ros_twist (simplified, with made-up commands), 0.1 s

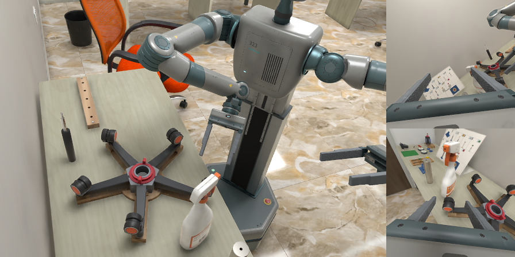R 510 43 203, 77 20 -60, 25 -97 0, 92. L 562 406 466, 68 -73 -7, -69 -60 -41, 128. Base. Camera 1264 358 1092, -64 -35 -68, -56 82 9

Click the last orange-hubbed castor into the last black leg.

right_twist: {linear: {x: -0.009, y: 0.001, z: 0.004}, angular: {x: 0.00, y: 0.00, z: 0.00}}
right_gripper: {position: 0.092}
left_twist: {linear: {x: 0.000, y: 0.000, z: 0.000}, angular: {x: 0.00, y: 0.00, z: 0.00}}
left_gripper: {position: 0.128}
cmd_vel: {linear: {x: 0.000, y: 0.000}, angular: {z: 0.00}}
